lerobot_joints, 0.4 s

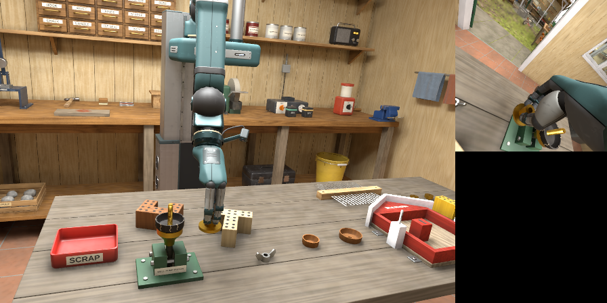R joints 15 77 75 -9 0, 693 -151 133, 0 0 -100, 97 -25 0, 16, tips 16 30 124, 21 60 125, 4 62 125. Torso joints 935. Base. Camera 1269 -359 445, -89 36 -28, 35 93 7
{"j1.pos": 14.7, "j2.pos": 77.2, "j3.pos": 75.0, "j4.pos": -8.9, "j5.pos": -0.2, "grip.pos": 17, "thumb_x.pos": 15.9, "thumb_y.pos": 30.1, "thumb_z.pos": 124.1, "index_x.pos": 20.9, "index_y.pos": 60.4, "index_z.pos": 125.3, "middle_x.pos": 3.7, "middle_y.pos": 62.1, "middle_z.pos": 125.4, "t1.pos": 935.3, "forward.pos": 0.0, "left.pos": 0.0, "turn_left.pos": 0.0}

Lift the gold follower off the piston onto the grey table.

{"j1.pos": 11.1, "j2.pos": 91.4, "j3.pos": 60.8, "j4.pos": -9.1, "j5.pos": 0.1, "grip.pos": 2, "thumb_x.pos": 16.5, "thumb_y.pos": 42.0, "thumb_z.pos": 121.0, "index_x.pos": 20.4, "index_y.pos": 53.3, "index_z.pos": 123.2, "middle_x.pos": 4.1, "middle_y.pos": 56.5, "middle_z.pos": 123.3, "t1.pos": 935.4, "forward.pos": -0.1, "left.pos": 0.0, "turn_left.pos": 0.0}
